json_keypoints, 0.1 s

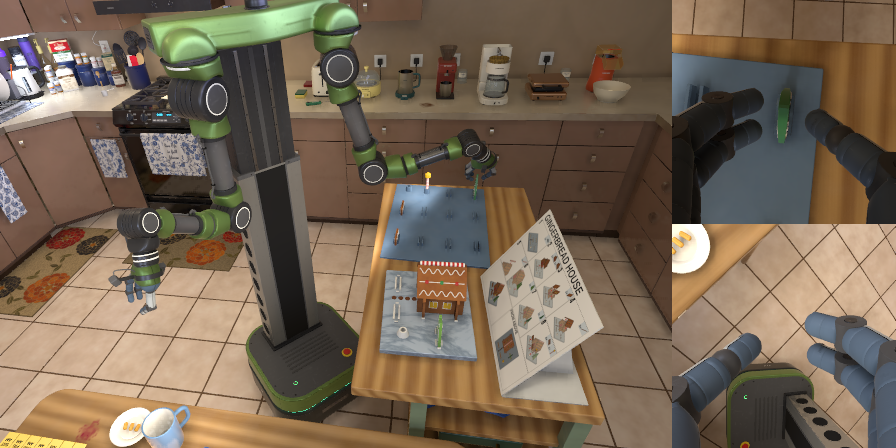R 230 -544 160, -28 -35 -89, -93 -12 34, 29, tips 0 -24 146, 12 22 147, -12 23 147. L 271 717 106, -41 35 -85, 71 70 -5, 28, tips 0 23 146, 12 -22 147, -12 -22 147. Base. Camera 1206 -518 942, -70 43 -57, 56 83 -6
{"right": {"points": [264.1, -501.5, 267.3, 253.2, -541.0, 151.8, 207.5, -547.2, 168.7], "thumb": [0.0, -23.9, 145.8], "index": [11.5, 22.1, 146.8], "middle": [-11.5, 22.6, 146.9]}, "left": {"points": [319.2, 675.5, 207.6, 287.4, 733.7, 104.8, 253.6, 700.3, 107.4], "thumb": [0.0, 22.9, 145.8], "index": [11.5, -21.7, 146.7], "middle": [-11.5, -21.8, 146.8]}, "base": [0.0, 0.0, 0.000]}

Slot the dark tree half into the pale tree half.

{"right": {"points": [264.3, -501.6, 267.3, 253.5, -541.0, 151.8, 207.5, -547.2, 168.8], "thumb": [0.0, -24.0, 145.8], "index": [11.5, 22.2, 146.8], "middle": [-11.5, 22.7, 146.9]}, "left": {"points": [315.8, 677.7, 200.7, 284.1, 736.0, 97.9, 250.2, 702.7, 100.4], "thumb": [0.0, 23.0, 145.8], "index": [11.5, -21.8, 146.7], "middle": [-11.5, -21.9, 146.8]}, "base": [0.1, -0.1, 0.000]}
